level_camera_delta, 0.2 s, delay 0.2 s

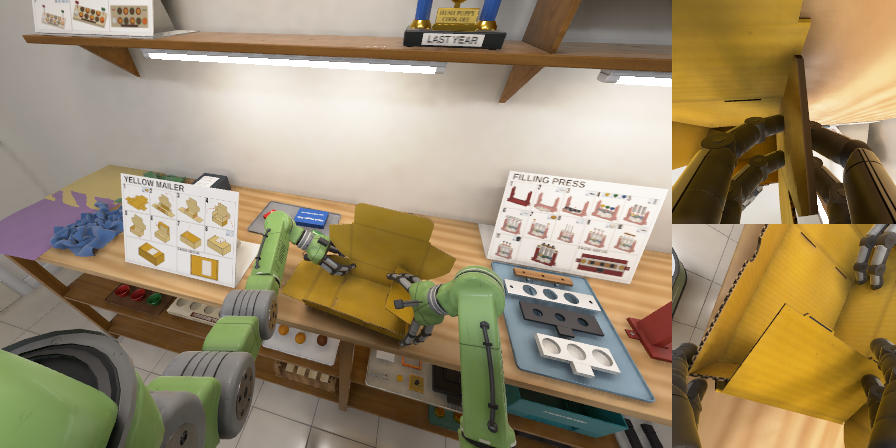R 171 595 345, -28 87 40, -12 -44 89, 126, tips 18 -82 142, 18 82 142, -18 80 143, -18 -81 142. L 44 637 514, 85 49 -22, 31 -10 95, 0, tips 18 7 145, 18 -5 146, -18 -4 145, -18 8 146. Base. Camera 681, 0 66 75, 100 0 0

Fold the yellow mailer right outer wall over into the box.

R498501501502496498500t500501501i500488504m500489503r500512504 L501501500500500500501t500475485i500539471m500537471r500458469 B500500500
